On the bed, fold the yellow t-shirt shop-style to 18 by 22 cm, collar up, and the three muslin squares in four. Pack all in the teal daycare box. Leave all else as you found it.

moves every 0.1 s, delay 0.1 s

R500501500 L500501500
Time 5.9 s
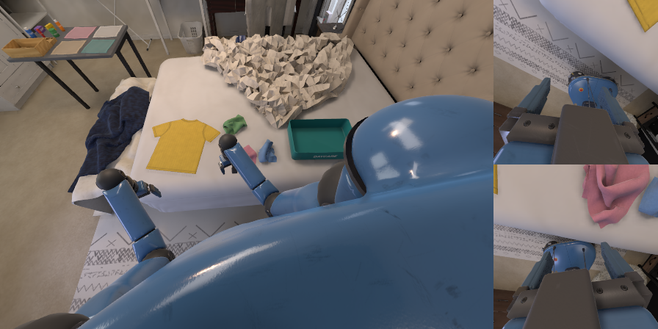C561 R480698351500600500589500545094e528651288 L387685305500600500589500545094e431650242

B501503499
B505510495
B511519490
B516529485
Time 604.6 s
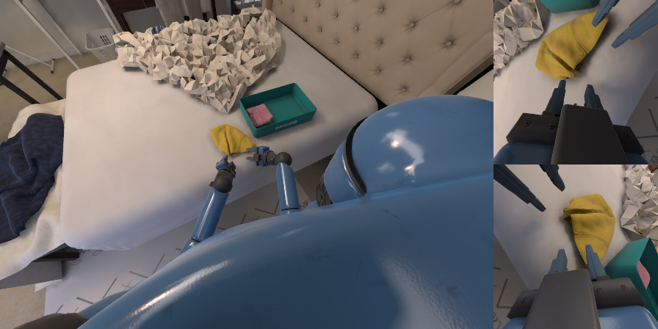C561 R502690370435556551498432573038e542653260 L475689359500558582553569451038e450653235

hold
hold
R499502501 L500503501
R498504502 L500504502500500500504
R496507503 L500506504
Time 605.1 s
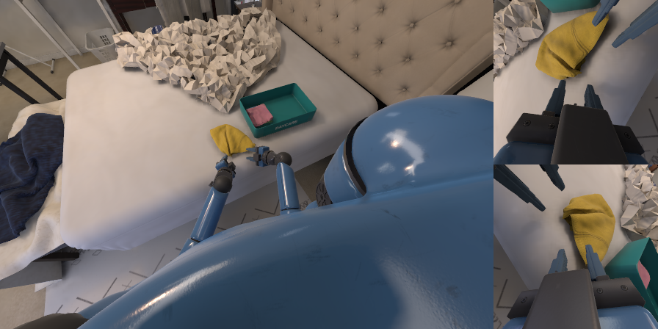C561 R502690370435556551498432573038e542653260 L475690359500558582553569451038e450652235

R495509504500500500496 L499508507500500500506
R494509506 L499508509
R493508507500500500495 L499507510
R492507507 L499506510
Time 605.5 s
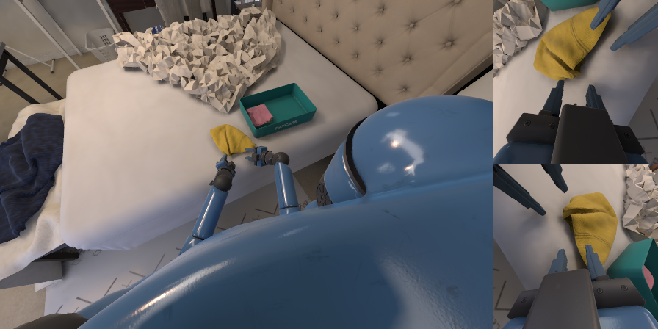C561 R500693372435556552499432573036e542653262 L475692362500558582553569451044e451652238

R492505508 L498504510
R492504509 L497503511
R492504510500500500497 L497504512
R490505513 L497503513
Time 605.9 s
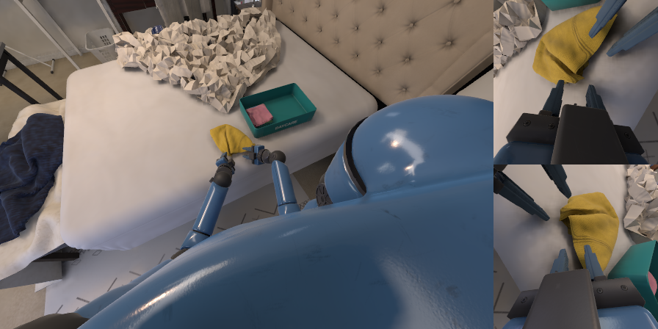C561 R496695375435557551498432573034e542654266 L474694367500558582553569451044e451651243

R490505514 L497504515
R491506513 L497506514501500500500
R490506514 L498505509
R493507508
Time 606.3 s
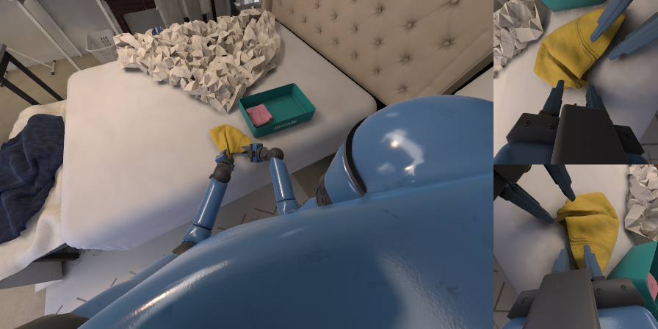C561 R494694379436557551498432574030e541654271 L473694371500557582553570451044e452650248

R496507504501500501500 L498505504
hold
hold
R497507504
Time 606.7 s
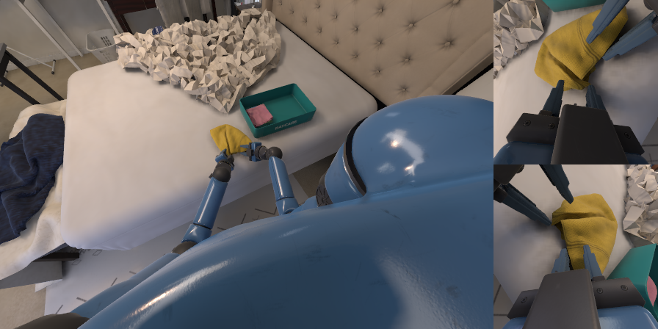C561 R493694380435557551498432573030e541654272 L473694372500557582553569451044e452650248

hold
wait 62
R497507504501500500492 L499506503500500500492
R497507504501500500490 L499506504500500500484
R496508504500500501500
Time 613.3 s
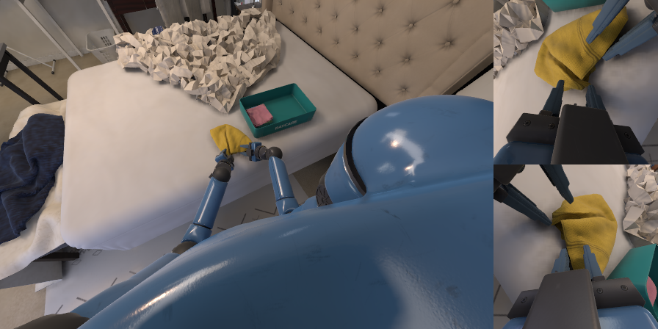C561 R493694380435557551498432573029e541654272 L473694372500557582553569451044e452650248

R497506504500500501490 L498507505500500501477
hold
R499502501501500500497 L501502501500500500490
R499503501 L501502501500500500490
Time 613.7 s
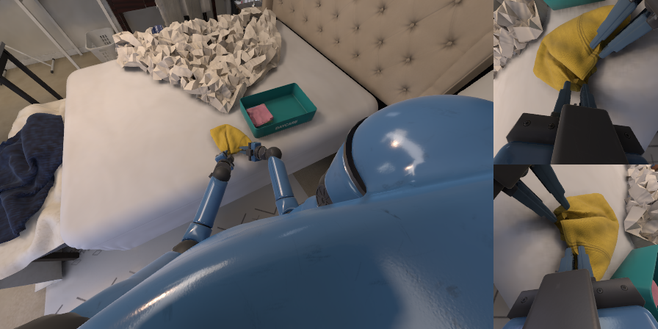C561 R493696380435556551498432573008e541654271 L473695372500558582553569451014e452649248

R500502500500500500497 L500502501500500500496
R500502500 L500502501
R499502500 L500502501500500500495
R499502500 L501502501
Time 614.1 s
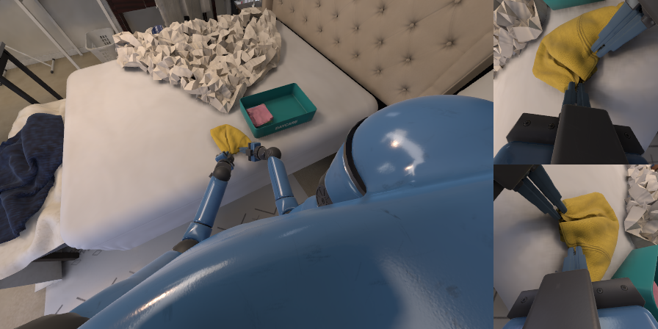C561 R492696380435556551498432573002e541654272 L473695373500558582553569451002e453649248

L500503501
R500502500
hold
hold
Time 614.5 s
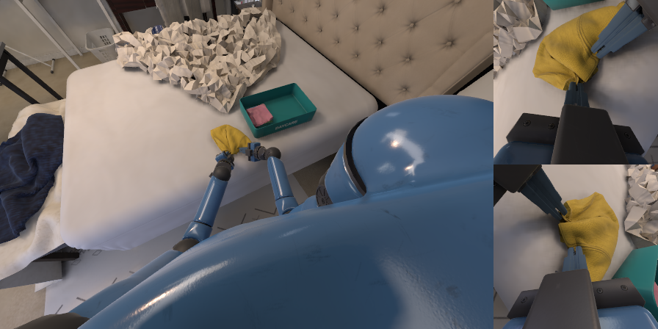C561 R492696380435556551498432573002e541654272 L473696373500558582553569451002e453649249

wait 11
R500499501 L500499500
R501496501 L500496500
R502492501 L499492499
R502489500 L498489499
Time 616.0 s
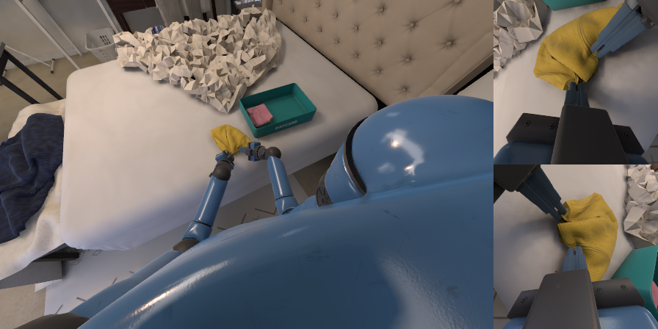C561 R492695381435556551498432573002e541654272 L473695373500558582553569451002e453649249

R503487501 L496487499
R504486503 L495486498
R505486505 L493486498
R506487505 L492487499
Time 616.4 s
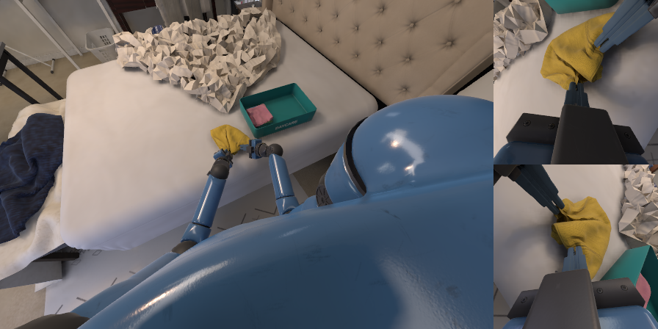C561 R493689381435556551498432573002e541654272 L471689372500558582553569451002e452650247

R507488506 L490488499
R507488506 L488488499
R507490507 L488490499
R507492507 L489492499
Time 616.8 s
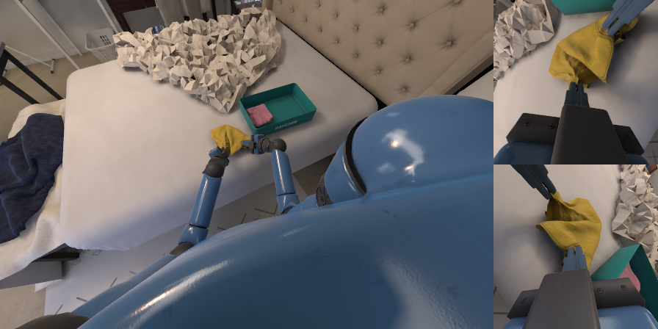C561 R496683384435556551498432573002e541654274 L467683372500558582553569451002e450650245

R506494505 L491495499
R504497503 L494497499
hold
L499501500
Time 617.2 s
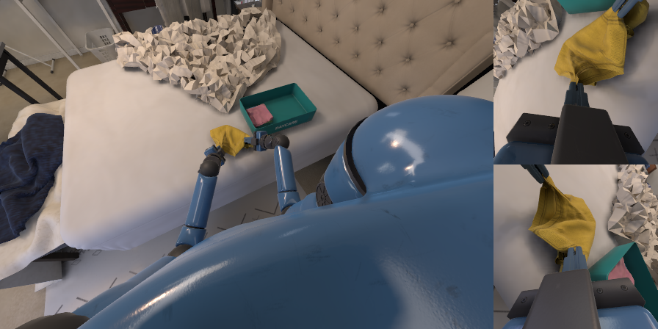C561 R499680386435556551498432573002e541653276 L463680371500558582553569451002e449651245

hold
hold
hold
R499499501 L498497500
R498495502 L495493500501500500500
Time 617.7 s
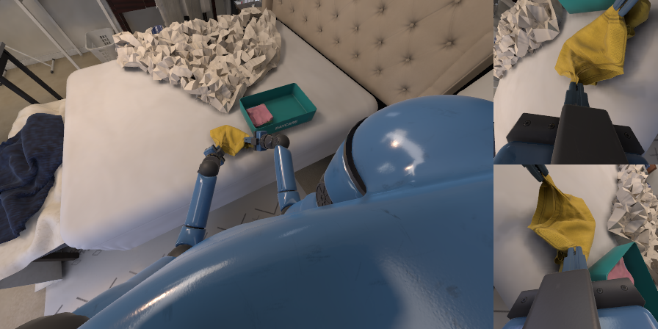C561 R499680386435556551498432573002e541653276 L462679371500558582553569451002e449651245

R496491502500501501500 L490489501
R494487502 L487484501
R493484502501501500500 L484480500
R492483502501502500500 L482479499501499501500
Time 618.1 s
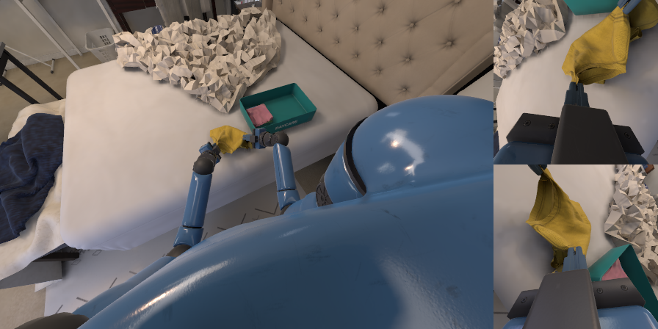C561 R497675387435556552499432573002e541653277 L458673372500557582553570452002e448651245

R491484501 L482479498
R491484500500501501500 L482479497
R490484498500501501500 L482479496
R490484497500502501500 L483480494501500501500
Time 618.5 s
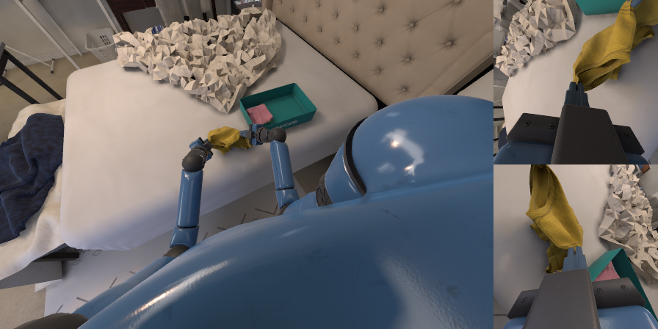C561 R493668387436555553501431573002e541653278 L450663371499556583553571453002e447651245

R491484497501502501500 L484481493
R491485496501501501500 L485481492501499501500
R490485495500501501500 L485481490
R490485494500502501500 L486482489
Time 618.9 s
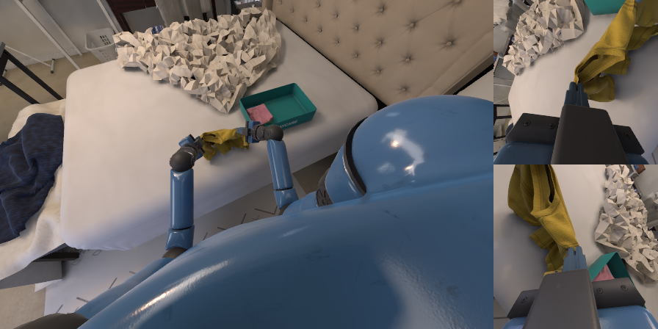C561 R489660386437554555504431572002e540653278 L443654367498555583552572454002e445651244

R489485493501502501500 L485482488501500501500
R488486491501502501500 L485483486501499501500
R487486489 L484484485501499501500
R485486488500502501500 L484484484
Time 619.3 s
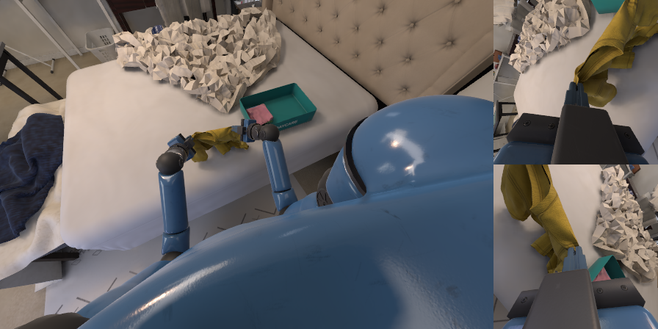C561 R484653382438553558507430571002e540653277 L436646361497554584552573455002e444651241

R484486487500502501500 L484484484501500501500
R484487486501502501500 L484485483501499501500
R485488485 L483486483
R485489484500501501500 L483487482
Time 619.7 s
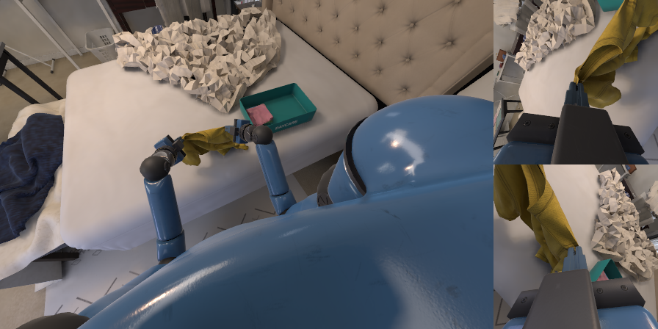C561 R477647376439552560510430570002e540654275 L429639354495553584551574456002e443652238

R486490484 L485488482
R486490483 L486488481
R487490481 L487489479
R489492479 L488491478
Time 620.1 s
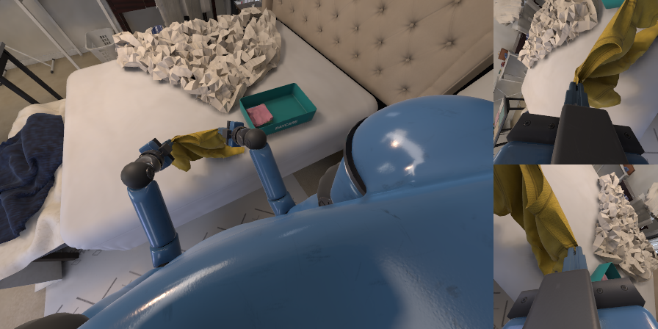C561 R471642369439551560511430570002e540654273 L422633346495553584551574456002e441652236

R491494480 L491492478
R492495482 L493493480
R494496486 L495496485
R497498491 L496499491
